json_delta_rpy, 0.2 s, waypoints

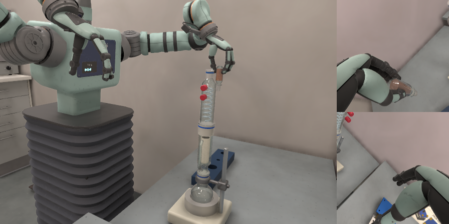R 397 -318 444, 0 0 -100, 100 0 0, 81, tips 13 -10 103, 18 89 104, 3 90 105. L 525 103 429, -1 0 -100, -100 0 1, 16, tips 13 -25 104, 20 -53 105, 5 -54 105. Base. Camera 774 -661 496, -48 84 -26, 87 50 2

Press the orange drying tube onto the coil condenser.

{"right": {"rotation": {"roll": 0.1, "pitch": 0.0, "yaw": 0.0}}, "left": {"position": {"x": 6.3, "y": -38.3, "z": 37.3}, "rotation": {"roll": -0.1, "pitch": -0.2, "yaw": -0.1}, "grip": 0.01, "thumb": {"thumb_x": 1.0, "thumb_y": -16.5, "thumb_z": -5.0}, "index": {"index_x": -1.0, "index_y": 8.0, "index_z": -2.0}, "middle": {"middle_x": 0.1, "middle_y": 9.5, "middle_z": -4.0}}}
